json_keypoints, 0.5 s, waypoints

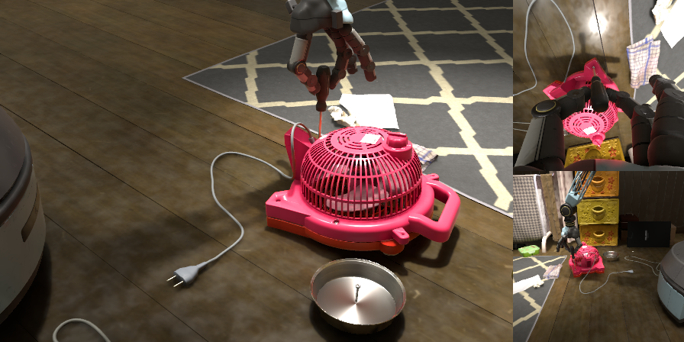R 839 262 220, 11 -7 -99, 92 37 8, 19, tips 0 -23 174, 30 95 176, 0 19 177, -30 95 176. Camera 544 -824 707, 12 84 -53, 99 -14 1
{"arm": {"points": [825.6, 270.2, 339.0, 821.0, 254.9, 218.5, 856.8, 269.4, 221.5], "thumb": [0.0, -23.1, 174.0], "index": [30.3, 95.0, 175.9], "middle": [0.0, 19.0, 177.0], "ring": [-30.3, 95.2, 176.0]}}

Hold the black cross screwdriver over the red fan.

{"arm": {"points": [814.1, 266.4, 335.5, 820.3, 253.3, 215.8, 839.6, 267.9, 217.7], "thumb": [0.0, -9.7, 168.9], "index": [30.3, 94.7, 176.0], "middle": [0.0, -4.0, 167.0], "ring": [-30.3, 94.9, 176.1]}}
